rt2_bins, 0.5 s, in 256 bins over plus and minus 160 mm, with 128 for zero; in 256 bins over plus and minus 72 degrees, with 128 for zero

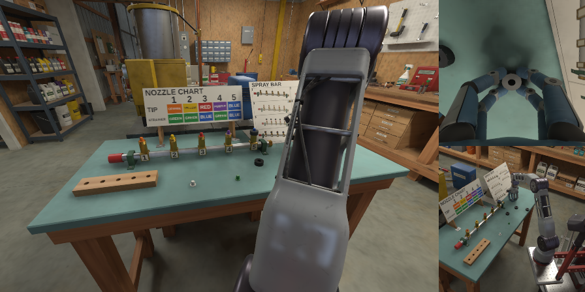R 501 -595 17, 0 1 -100, 52 -85 -1, 15, tips 18 -16 146, 18 15 146, -18 15 146, -18 -15 146. Base. Head -47 27. Camera 312 123 366, 61 -65 -46, -73 -68 0

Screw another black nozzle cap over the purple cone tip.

0 129 129 136 128 128 129 255 128 130 127 128 126 127 128 125 126 128 132 127 128 128 128 128 128
